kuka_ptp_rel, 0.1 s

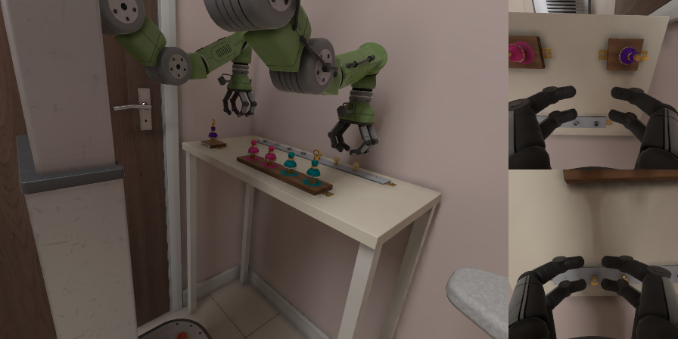R joints -6 8 40 56 132 132 48, 552 -146 71, -2 0 -100, 1 100 0, 22, tips 19 -19 131, 18 19 130, -18 18 130, -18 -18 130. L joints 10 -19 59 76 113 156 13, 447 261 123, 0 0 -100, 1 100 0, 45, tips 18 30 131, 18 -31 131, -18 -31 131, -18 31 131. Torso joints 835. Base. Camera -159 -523 257, 63 70 -32, 76 -65 7

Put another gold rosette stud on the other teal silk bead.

R: PTP_REL {A1 0.21, A2 5.67, A3 -4.55, A4 -3.90, A5 2.57, A6 -4.35, A7 2.36}
R: GRIP(21.9)
L: GRIP(45.6)
